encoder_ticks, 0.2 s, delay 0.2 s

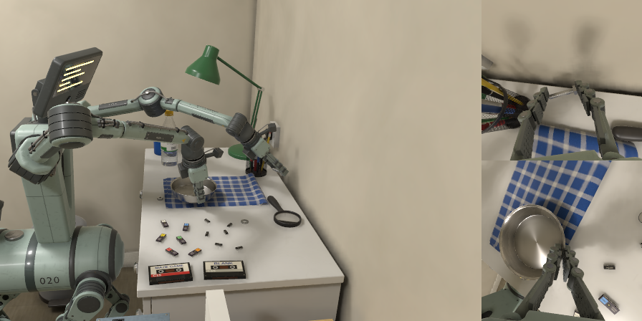R joints -37 131 35 107 135 -52 18, 542 -188 41, 15 39 -91, 24 -91 -35, 4. L joints 107 -13 -120 37 -95 67 -107, 828 -42 72, 67 23 -70, 32 -95 0, 56. Torso joints 214. Camera 417 -1418 641, 18 91 -36, 98 -18 5
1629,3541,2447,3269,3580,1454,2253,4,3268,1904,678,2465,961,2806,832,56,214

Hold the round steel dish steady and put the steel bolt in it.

1629,3538,2448,3269,3582,1453,2251,0,3281,1917,684,2500,967,2813,836,48,214
